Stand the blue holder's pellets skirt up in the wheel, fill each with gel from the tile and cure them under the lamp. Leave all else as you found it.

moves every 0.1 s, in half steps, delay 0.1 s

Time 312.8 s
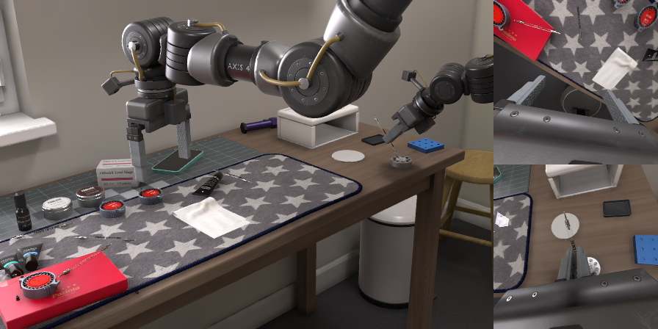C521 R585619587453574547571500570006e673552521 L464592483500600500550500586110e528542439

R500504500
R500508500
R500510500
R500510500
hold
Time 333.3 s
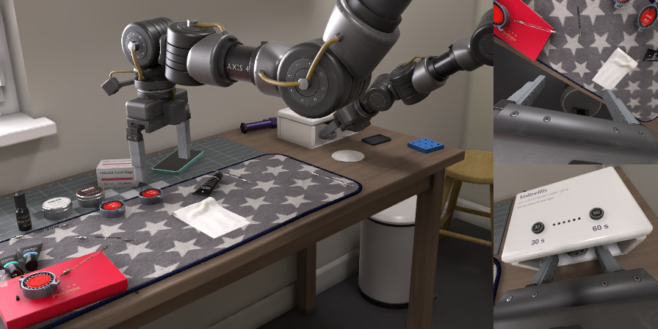C521 R559627633451565559577500564068e633552556 L464592483500600500550500586110e527542439

R539436457493500495460
R524430473485500487500
R513426494477500480460
R497434530476500478460
R489446559478500482500
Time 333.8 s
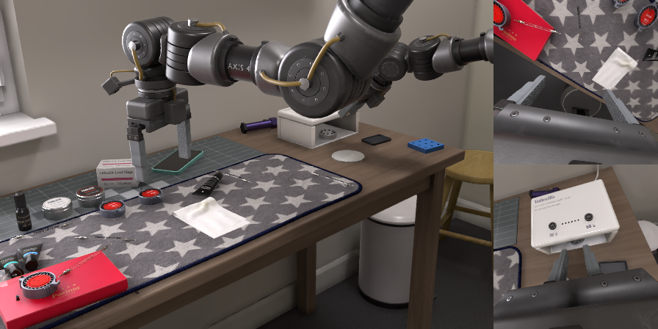C521 R566611626458575551577500564023e649553552 L464592483500600500550500586110e527542439

R481466585486500489500
R479486593493500495500
R481506576
R489514550
R494514521
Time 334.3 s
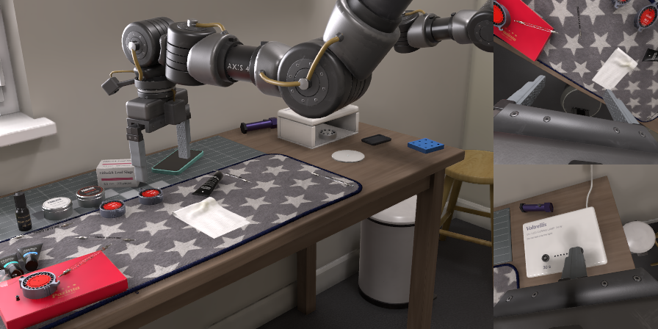C521 R561607645463582544577500564000e637547567 L464592483500600500550500586110e528542439

hold
hold
hold
hold
R500512500
R500520500
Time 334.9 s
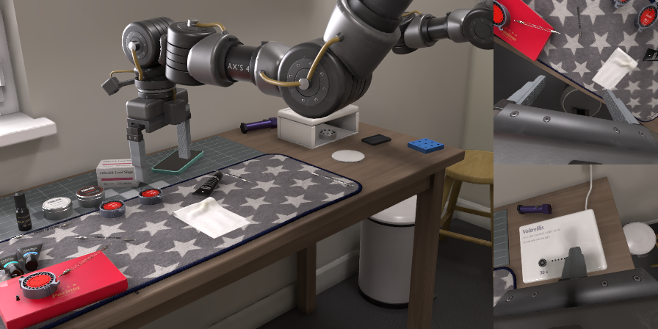C521 R561608646463582544577500564000e634546569 L464592483500600500550500586110e528542439

R499522498
R499516498
R500512500
R500506500
hold
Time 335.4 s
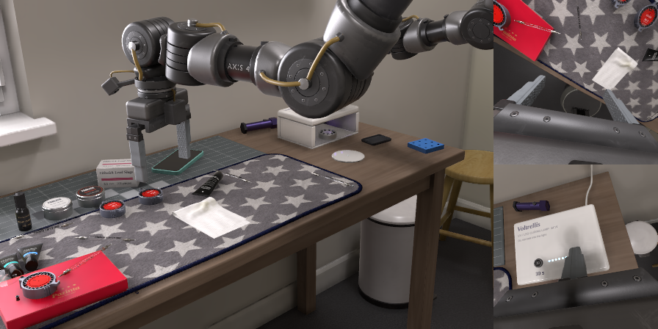C521 R561612646463582544577500564000e633546569 L464592483500600500550500586110e528542439

hold
R500496500
R502488499500500500540
R504472498500500500540
R509460491500500500540
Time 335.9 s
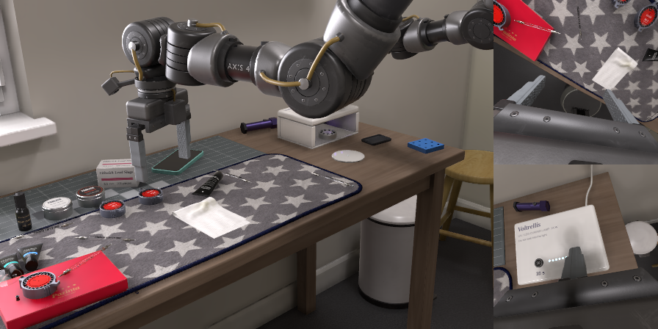C521 R561611646463582544577500564000e634546569 L464592483500600500550500586110e528542439

R524456473500500500540
R538460455500500500532
R542468449
R537476457e547510473
R521488474
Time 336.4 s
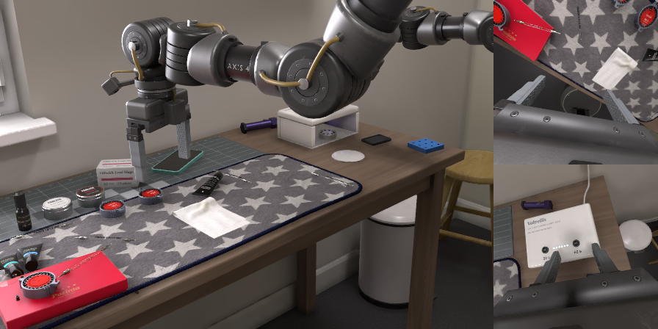C521 R567602639463582545577500564060e643549563 L464592483500600500550500586110e527542439

hold
R499500498
hold
hold
hold
